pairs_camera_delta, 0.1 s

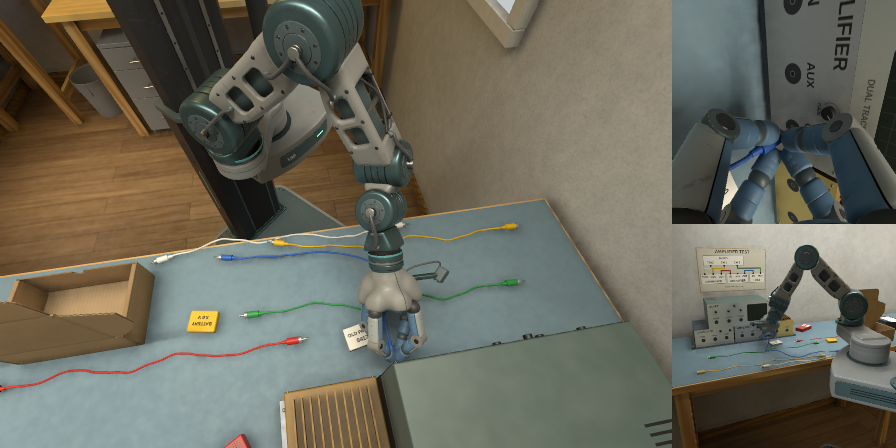R 104 231 562, 11 98 15, -65 18 -74, 9, tips 0 -19 155, 11 0 153, 0 10 152, -17 0 156. Base. Camera 664, -1 -53 -85

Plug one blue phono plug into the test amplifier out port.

position x=+0 y=+4 z=-2 rotation rx=+0.0 ry=+0.1 rz=+0.2 grip=-9 thumb thumb_x=+0 thumb_y=+8 thumb_z=-4 index index_x=-6 index_y=+0 index_z=-3 middle middle_x=+0 middle_y=-6 middle_z=-4 ring ring_x=+13 ring_y=+0 ring_z=-7
